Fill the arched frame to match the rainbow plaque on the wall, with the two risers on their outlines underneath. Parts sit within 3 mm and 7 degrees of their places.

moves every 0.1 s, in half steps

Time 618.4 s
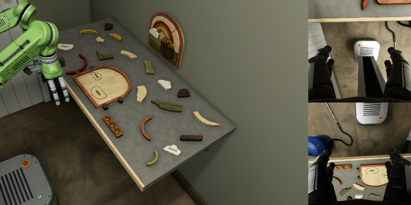C546 R421695447500600500444500583126t518426647i518574647m482574647r482426647e366660402 L382715513500600500557500418126t518574647i518426647m482426647r482574647e313673486

R498500499 L498500499
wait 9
B504499500
B513495501
B525491503
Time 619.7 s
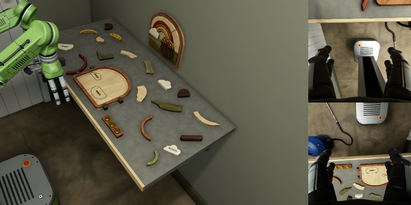C546 R422695447500600500443500582126t518426647i518574647m482574647r482426647e368660402 L383715513500600500557500418126t518574647i518426647m482426647r482574647e315673486

B536486504
B545483505
B551481506
B552481506
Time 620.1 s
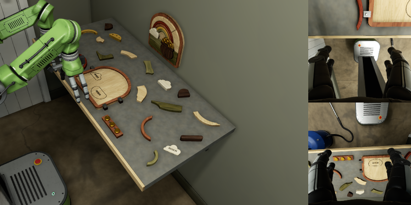C546 R439695453500600500442500582126t518426647i518574647m482574647r482426647e387660408 L398715518500600500558500418126t518574647i518426647m482426647r482574647e333673491

B550482505
B544484504
B536487504
B525491503
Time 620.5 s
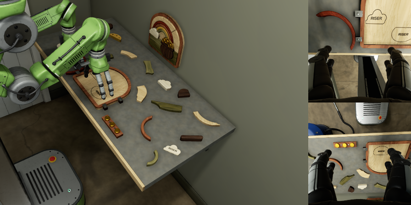C546 R463696461499600500441500581126t518426647i518574647m482574647r482426647e407660413 L421716525499600500559500419126t518574647i518426647m482426647r482574647e352673496

B513495502
hold
hold
hold
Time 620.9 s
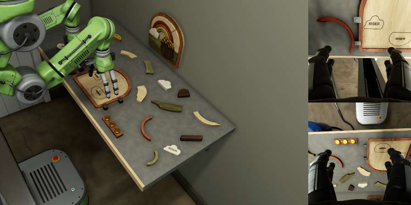C546 R465695462500600500441500581126t518426647i518574647m482574647r482426647e411660414 L424715526500600500559500419126t518574647i518426647m482426647r482574647e355673497

hold
hold
hold
hold
